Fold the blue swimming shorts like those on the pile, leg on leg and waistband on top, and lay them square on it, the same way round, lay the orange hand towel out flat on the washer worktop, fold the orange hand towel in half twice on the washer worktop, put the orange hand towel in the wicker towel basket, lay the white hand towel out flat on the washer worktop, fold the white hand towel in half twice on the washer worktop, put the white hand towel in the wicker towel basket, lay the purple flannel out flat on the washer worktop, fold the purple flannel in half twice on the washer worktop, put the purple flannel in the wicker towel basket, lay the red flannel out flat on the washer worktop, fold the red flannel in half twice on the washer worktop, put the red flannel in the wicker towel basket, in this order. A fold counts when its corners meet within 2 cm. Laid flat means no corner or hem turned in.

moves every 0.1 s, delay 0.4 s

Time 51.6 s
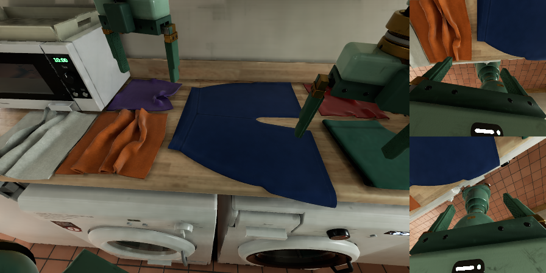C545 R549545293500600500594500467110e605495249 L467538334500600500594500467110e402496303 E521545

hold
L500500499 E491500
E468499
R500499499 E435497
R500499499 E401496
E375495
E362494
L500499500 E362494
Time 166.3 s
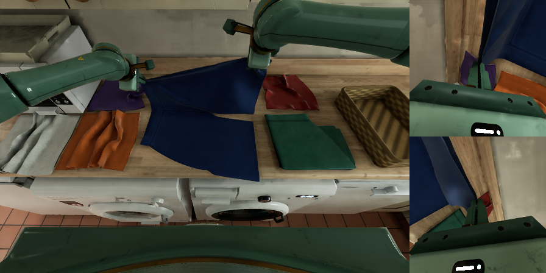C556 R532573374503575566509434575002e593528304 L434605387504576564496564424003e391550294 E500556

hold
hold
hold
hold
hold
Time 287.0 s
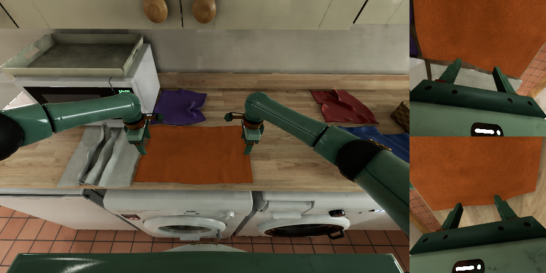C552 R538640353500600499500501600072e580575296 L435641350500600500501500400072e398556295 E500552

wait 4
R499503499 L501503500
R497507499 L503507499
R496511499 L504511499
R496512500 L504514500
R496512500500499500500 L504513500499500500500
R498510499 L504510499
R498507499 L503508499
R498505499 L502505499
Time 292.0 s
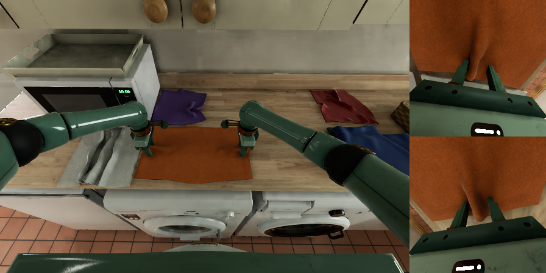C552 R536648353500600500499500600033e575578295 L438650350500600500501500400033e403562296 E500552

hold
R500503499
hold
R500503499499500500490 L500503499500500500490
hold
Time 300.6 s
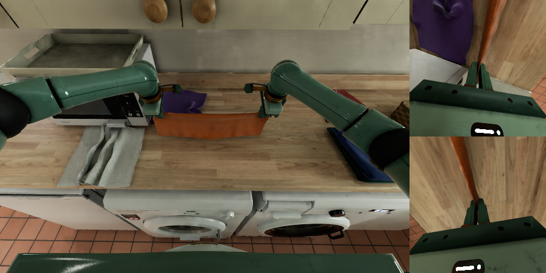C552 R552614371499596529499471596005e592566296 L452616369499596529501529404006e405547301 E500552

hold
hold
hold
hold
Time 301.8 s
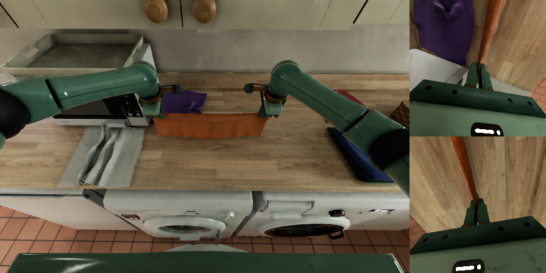C552 R552614371499596529499471596005e592566296 L452616369499595530501530405006e404547301 E500552

hold
hold
hold
hold
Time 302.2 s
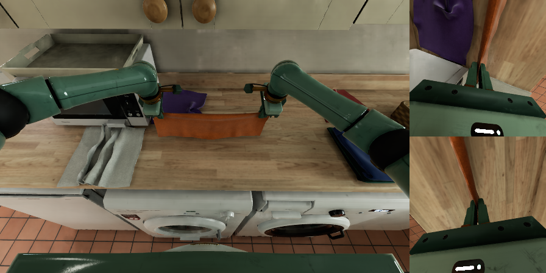C552 R552614371499596529499471596005e592566296 L452616369499595530501530405006e404547301 E500552

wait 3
R500498500 L500499501
R500493504502501499500 L500493504502500500500e500494501
R500488507504501499500 L500487507503500500500
R500490506506500500500 L499490506505500499500
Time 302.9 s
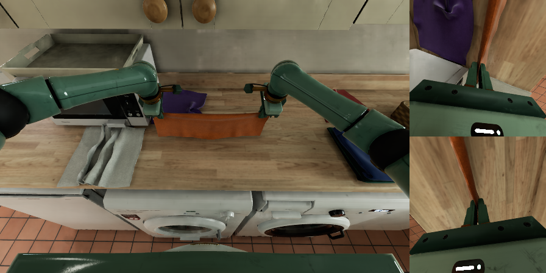C552 R552614371499596529499471596005e592566296 L452616369499595530501530405006e404547301 E500552

R500496502507500500500 L499497503506500499500
R500507496507501500500 L499508496507500500500
R500516490507500500500 L500515490507500500500
R500518487507500500500 L500517487507500500500
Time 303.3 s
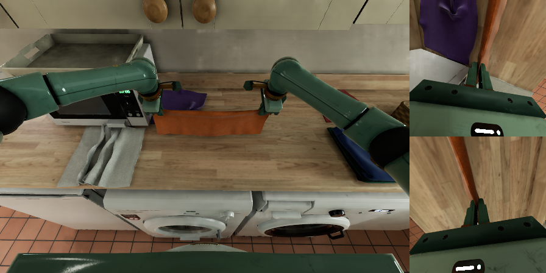C552 R551611373500594533499467594005e592565296 L452613371499595532501533405006e404546301 E500552

R500515487507500500500 L500515487507500500500
R500514486506500500500 L500514486506500500500
R500514485506500500500 L499514485506500500500
R500513485507500499500 L500513485507500500500
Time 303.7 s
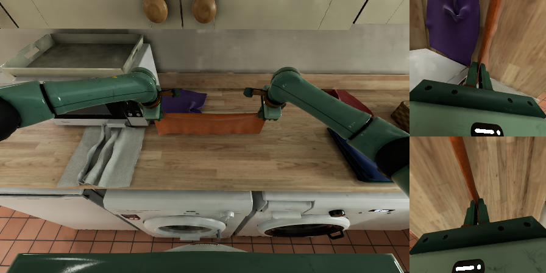C552 R551616370500590543499457590005e597569291 L452618368500590543501543410006e400549299 E500552

R500513485508500500500 L500513485507500500500
R501513485507500500500 L500513485507500500500
R500513486507500500500 L499513486507500500500
R500513486507500500500 L499513486507500500500
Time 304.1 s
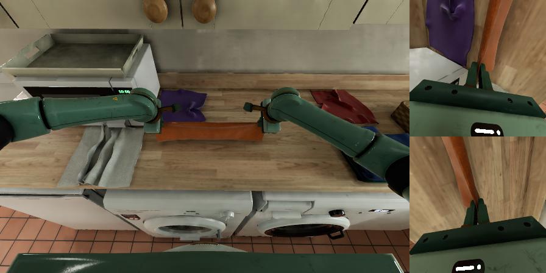C552 R551622364500586551499449586005e601574285 L452624362500586551501551414006e396553295 E500552

R500513485508500500500 L500512485507500500500
R501512485508500499500 L500512485507500500500
R500512485507500499500 L499512485508500500500
R500512485507500500500 L499512485508500500500
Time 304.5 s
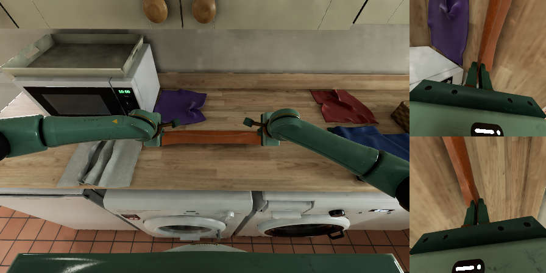C552 R551628358500580560499440580005e605578278 L452629356500580560501560420006e393559291 E500552

R500512484507500500500 L500512484507500500500e498512492
R501511484507500500500 L500512484506499500500
R500511484507500500500 L500511484506500500500
R500511484507500500500 L499511484506500500500
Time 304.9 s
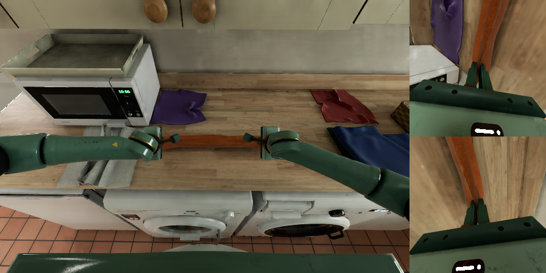C552 R551633352500574568499432574005e607582271 L452635349500573568501568427006e391565287 E500552

R500511483506500500500 L499511484506500500500
R500510483505500500500 L499511483506500500500
R501510483505500499500 L500510483505500500500
R501509484504500499500 L500509485504499500500
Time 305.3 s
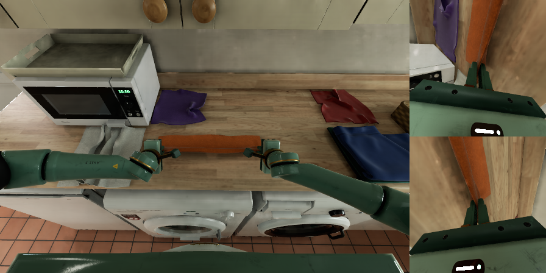C552 R551638345499567574499426567005e608585264 L452640343500567574501574433006e391571283 E500552

R500508486503500500500 L500507487503500500500
R500505490502500500500 L499505490502500501500
R500504493502500500500 L499504492
R500502496
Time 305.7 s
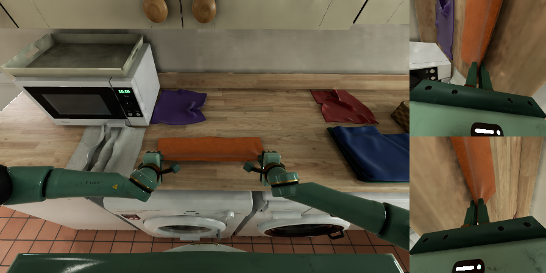C552 R552643338500562579499421562005e609588258 L453644336500562579501579438006e391576278 E500552

hold
hold
hold
R500499500
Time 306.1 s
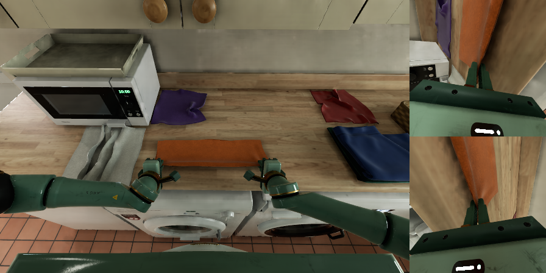C552 R552645335499560580499420560005e609589255 L453646332499560580500580440006e391578276 E500552

R500498499500500500520 L500499499500500500519
R500497499 L500497498
R500496496500500500504 L500496496
R500495492499500500500 L500496492
R500495488 L500495488499500500500e497498498
R500495486498500500500 L500495486498500500500
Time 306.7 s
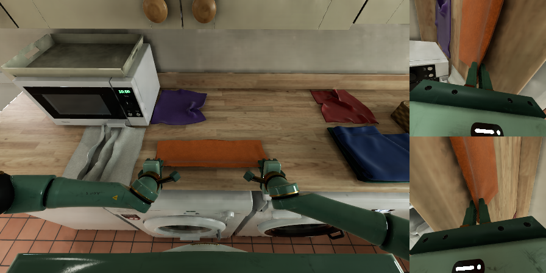C552 R552644335499560580499420560025e610588255 L453646332499561580500580439026e390578276 E500552

R500495486498500500500 L500495486498500500500
R500495487498500500500 L500495486498500500500
R500495488497500500500e505496499 L500495488497500500500
R500494490e504496500 L500495490
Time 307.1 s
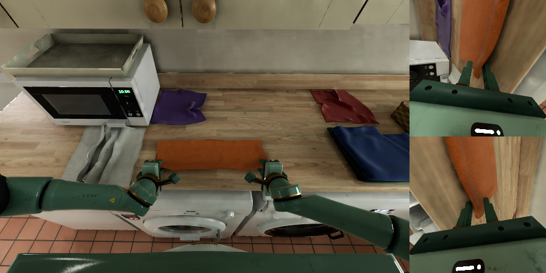C552 R552643331499561579499421561026e611587253 L453644329499561579500579439025e389577275 E500552

R500495493498501500500 L500495493498500500500
R500496494 L500496495
R500497496499500500500 L500497497
hold
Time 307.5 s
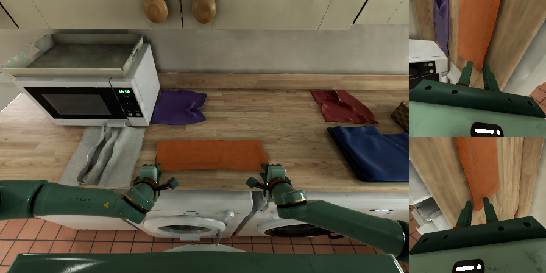C552 R552640326499564577499423564026e614586251 L453642323500564577500577436025e387577273 E500552

L500499499
hold
R500500500
R499498500499499499503 L498497499498500500507
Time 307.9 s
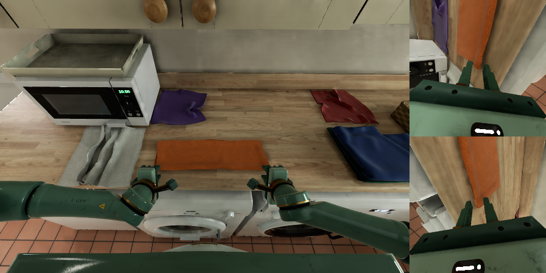C552 R552639323500565576500424565026e614585251 L453640321500565576500576435025e386577273 E500552

R497494502496496497500 L495491498495500500500
R494489504494494495508 L491485497493500500511
R492485505492492493500 L488482496491500500500
R490484505490490492506 L488480495489500500511e486476502
R489485505490490492500 L488479495488500500500
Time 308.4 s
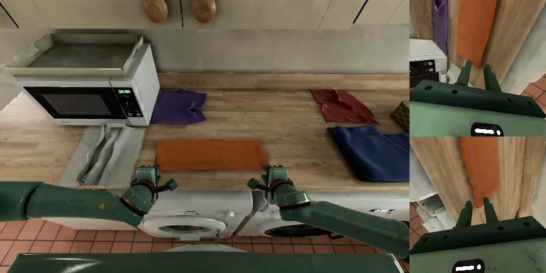C552 R551638324499567575498425567029e614585252 L452639321500567574500574433032e385575273 E500552

R489488506490490492505 L489481495488500500510
R488490506490490491500 L490483496488500500500
R487493506490489492505 L491485497489500500508
R487497506491489493500 L491487499490500500500
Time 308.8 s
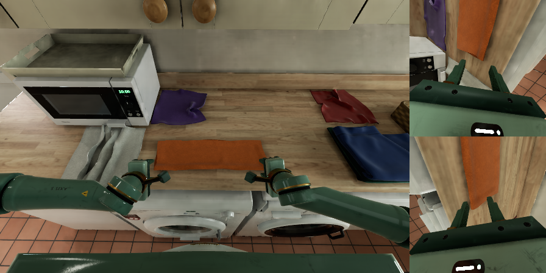C552 R548633326498575566481435574042e613583260 L447631319500577564501564423054e379566273 E500552

R486499506492488494503 L493488500492500500505
R485500507493487495500 L494490500494500500500
R484500508494486496503 L494491500494500500504
R482501508494486496500 L494491500494500500500
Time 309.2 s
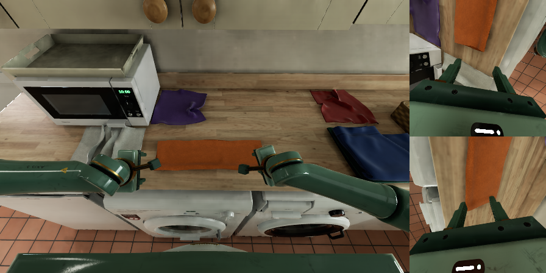C552 R543629328499584554462450577052e608582269 L443625317500586550501550414072e375558272 E500552

R481501507493486496503 L495491500495500501505
R481501508493486496500 L495492500495500501500
R481502509493486496503 L495493500495500500504
R481502508494486495500 L495493500495500500500
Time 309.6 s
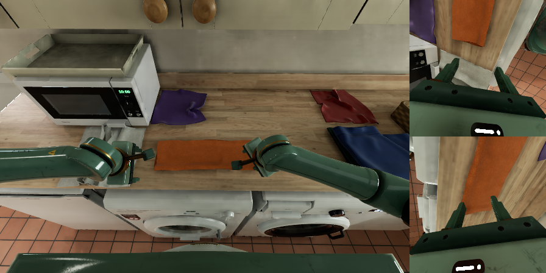C552 R536630331496589545443461572058e602581277 L440620317500591542501542409081e373553272 E500552

R480502508494486495503 L496493500495500500505
R480502508493486496500 L496493500494500500500
R480503509493486496503 L496494500494500500504
R480503509494486496500 L496495499495500500500
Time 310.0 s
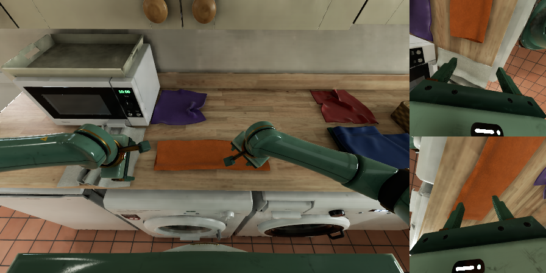C552 R529631334494593535429471564064e596580283 L438618317500593536500536407090e372551272 E500552

R480503508494486496500 L496495499495500500505
R481503508494486496500 L496494499495500500500
R482504509494486496505 L496495499494500500504
R482505508494486496500 L496495500494500500500
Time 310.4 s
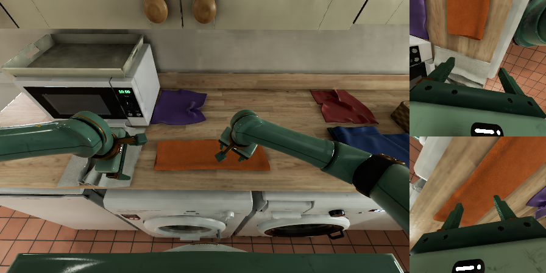C552 R519632339495597524413484547070e583579292 L436615317500596527500527404099e372548272 E500552

R482506508494486496500 L497495500495500500500
R483508508494486497500 L497495499496500500500
R485510507495486498503 L497496499496500500500
R487513506495488499500 L498497500497500500500
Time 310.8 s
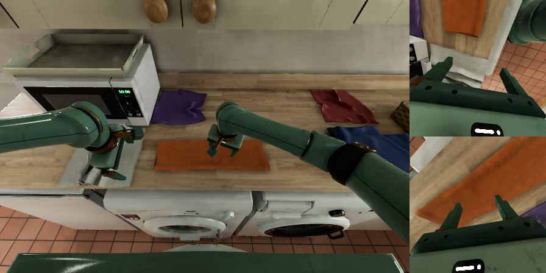C552 R511634342498599513404494529075e571577297 L434613317500598519501519402108e372546273 E500552

R490513505496490500500 L499498500498500500500
R493510504498493501500 L498498500498500500500
R496506502499496500500
L500499499
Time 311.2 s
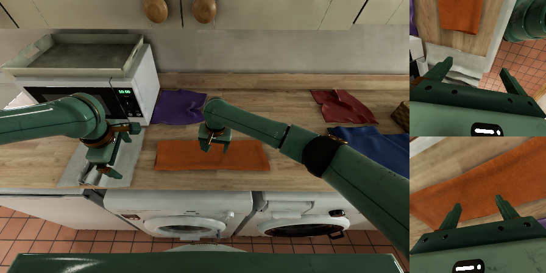C552 R504638346501600504400500509078e558575299 L433611317500599513501513401108e372544273 E500552

hold
hold
hold
hold
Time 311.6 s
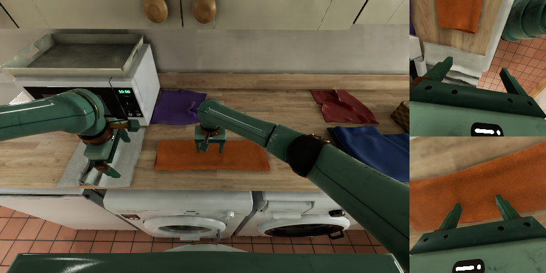C552 R501642347501600500400501499078e553575299 L433610317500599510501510401108e372544273 E500552

R500503500
R501506500
R501506500
R500506500
R500506500
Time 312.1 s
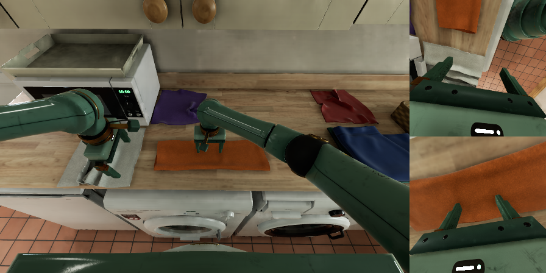C552 R501643347500600500400500500078e553575299 L433610317500599511501511401108e372544273 E500552

R501506500
hold
hold
hold
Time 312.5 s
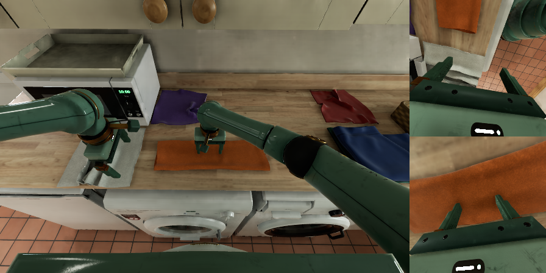C552 R501646348500600500400500500078e552576299 L433610317500599511501511401108e372544273 E500552

R500500499
R500502499
R500503500
R500503500
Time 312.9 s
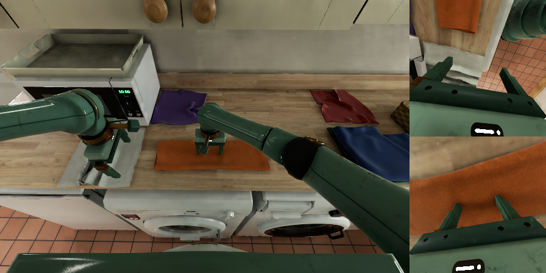C552 R502647348501600500400501500078e551577298 L433610317500599511501511401108e372544273 E500552

R500503499
hold
hold
hold
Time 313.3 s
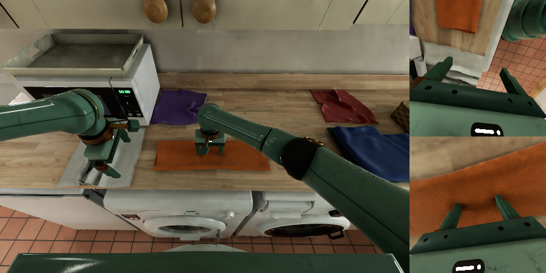C552 R501648348500600500400500500078e551577298 L433610317500599511501511401108e372544273 E500552

R501502500500500500490
R501502500500500500490
R501502499500500500490
R500503499
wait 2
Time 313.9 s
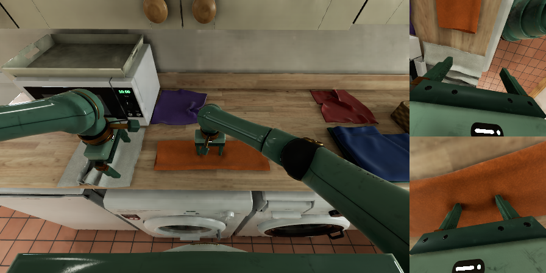C552 R502648348500600500400500500068e551577298 L433610317500599511501511401108e372544274 E500552

R501502499500500500490
hold
R501503499500500500497
hold
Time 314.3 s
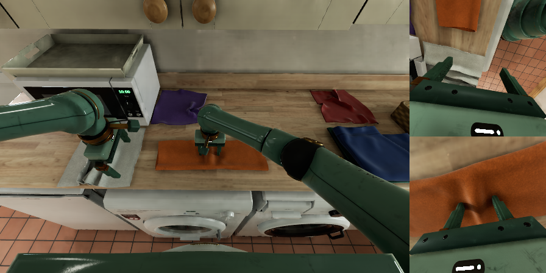C552 R501648348500600501400500500064e551577298 L433610317500599511501511401108e372544274 E500552

R501503499500500500490
R501503499500500500490
R501503499500500500497
hold
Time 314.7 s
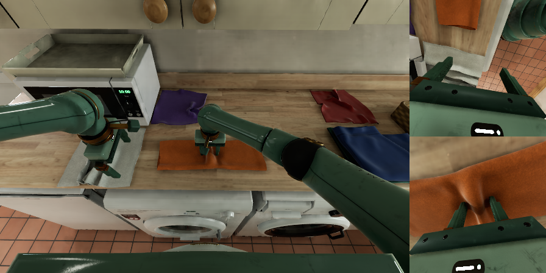C552 R501648348500600501400500500051e551577298 L433610317500599511501511401108e372544274 E500552

hold
hold
R501503500499500499490
R501503500499500499490
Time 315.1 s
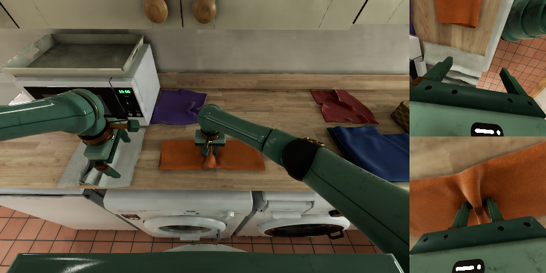C552 R501648348500600501400500500039e552577298 L433610317500599511501511401108e372544274 E500552

R500503499500500500495
hold
hold
hold
R501503500500500500490
